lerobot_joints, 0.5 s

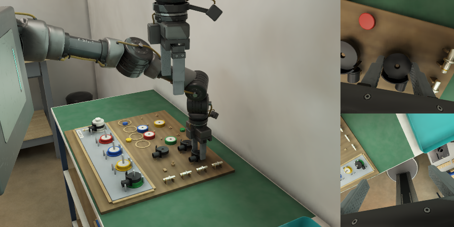R joints 151 -4 -135 103 -29 50 -160, 456 -30 1308, 0 0 -100, 0 -100 0, 110. L joints 75 21 -119 35 -56 17 -52, 644 381 858, 4 1 -100, 25 -97 0, 48. Torso joints 871. Base. Camera 317 -689 1539, 18 89 -42, 98 -21 -1
{"right_j1.pos": 150.8, "right_j2.pos": -3.5, "right_j3.pos": -134.6, "right_j4.pos": 102.9, "right_j5.pos": -28.7, "right_j6.pos": 49.9, "right_j7.pos": -160.2, "right_grip.pos": 100, "left_j1.pos": 75.1, "left_j2.pos": 21.0, "left_j3.pos": -118.9, "left_j4.pos": 34.5, "left_j5.pos": -55.6, "left_j6.pos": 17.1, "left_j7.pos": -52.2, "left_grip.pos": 43, "t1.pos": 870.9, "forward.pos": 0.0, "left.pos": 0.0, "turn_left.pos": 0.0}

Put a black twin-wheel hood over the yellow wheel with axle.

{"right_j1.pos": 150.9, "right_j2.pos": -3.5, "right_j3.pos": -134.5, "right_j4.pos": 103.0, "right_j5.pos": -28.7, "right_j6.pos": 49.9, "right_j7.pos": -160.1, "right_grip.pos": 100, "left_j1.pos": 77.7, "left_j2.pos": 26.1, "left_j3.pos": -115.6, "left_j4.pos": 45.6, "left_j5.pos": -57.6, "left_j6.pos": 11.2, "left_j7.pos": -49.6, "left_grip.pos": 31, "t1.pos": 870.9, "forward.pos": -0.1, "left.pos": 0.0, "turn_left.pos": 0.0}
